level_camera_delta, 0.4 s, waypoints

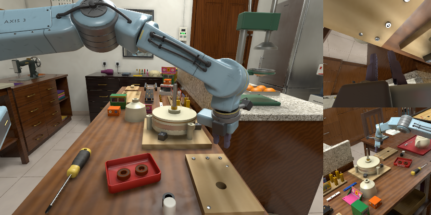R 186 240 430, 19 96 20, -72 0 70, 21. Base. Camera 312, 1 31 95, 100 -2 0

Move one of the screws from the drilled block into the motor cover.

R503519494500502500500 B500500500
